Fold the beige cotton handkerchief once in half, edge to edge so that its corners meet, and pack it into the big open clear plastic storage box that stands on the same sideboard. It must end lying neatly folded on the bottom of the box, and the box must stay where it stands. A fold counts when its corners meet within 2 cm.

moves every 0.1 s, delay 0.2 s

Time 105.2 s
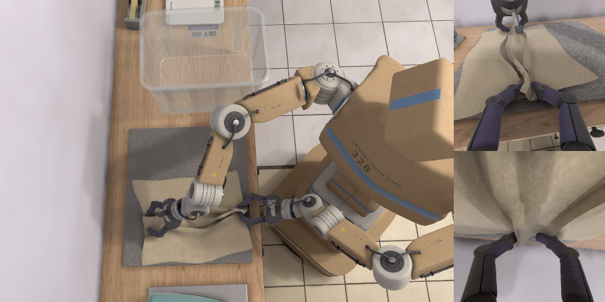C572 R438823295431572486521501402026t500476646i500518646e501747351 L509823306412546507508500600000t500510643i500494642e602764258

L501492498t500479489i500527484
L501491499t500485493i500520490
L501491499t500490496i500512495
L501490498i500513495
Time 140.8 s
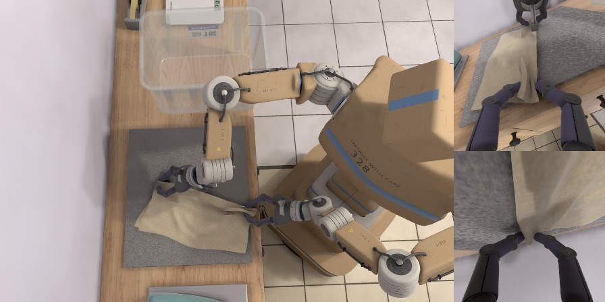C572 R446820327427568503477479405020t500481646i500517646e496743370 L516820305413548510525525594023t500521646i500481646e603755255

R503492505t500495500i500506500 L513496498t500505500i500494500
R503488506t500495500i500506500 L521494493
R503484506t500495500i500506500 L528490489
R502479503502498500500t500495500i500506500e502485501 L530485482502499499500
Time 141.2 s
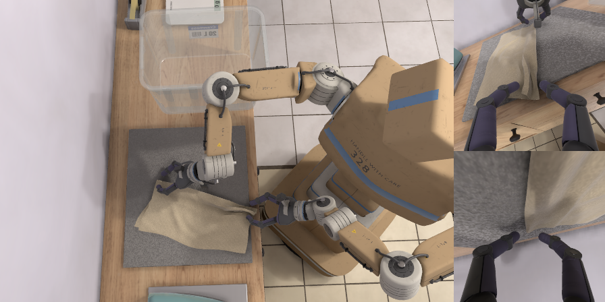C572 R447817330427568502477479405037t500473646i500526646e495742373 L523819303413548510525525594039t500528646i500473647e604753252

R501476498505496499500t500494500i500506500e505478496 L527481477505499496500
R500476493508494499500t500495500i500505500e505482493 L525478474508498494500
R499479491509492499500t500495500i500506500e505485491 L523476473509497492500
R498485490508492500500i500504500e505488489 L522475472508497491500
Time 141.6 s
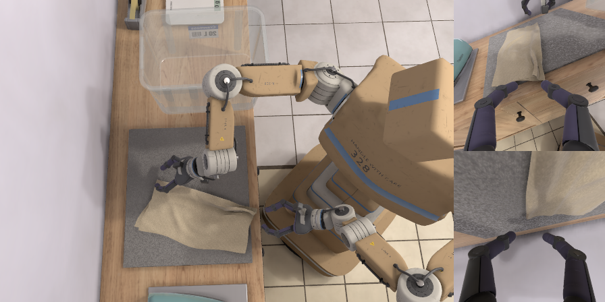C572 R447808329428569503484487402050t500466646i500533646e497735373 L534811293416553512524516596040t500528646i500472647e613746240

R498492489507493500500t500496500i500504500e503496490 L522476472506497491500
R496497488506493500500e502500490 L521477471504497492500
R495499487506493500500t500497500i500503500e502501489 L520477469503498493500
R494499485505493500500 L519478468503498493500
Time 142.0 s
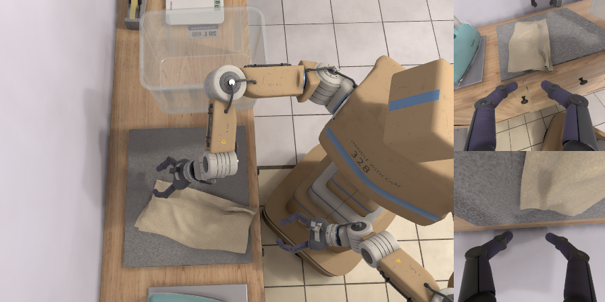C572 R445806324428569502495497400059t500462646i500537646e498731369 L543802281422561513521506598040t500528646i500472647e624734231

R494501484504494500500t500498500i500503500 L517478467502498493500
R493502485503495500500 L514480469501498493500
R494503486503495500500 L512483473501498494500
R495502489502496500500t500499500 L509487479500499496500
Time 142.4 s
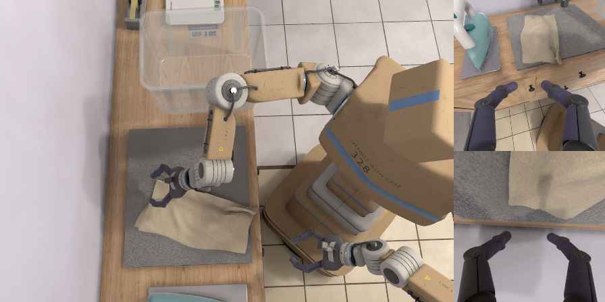C572 R442807318428569500502503400063t500460646i500540646e499733364 L549795269427567513519501598040t500528646i500472647e638726225

R497501492 L506491486500500497500
R499500496500499501500 L503495493
L502497498
hold
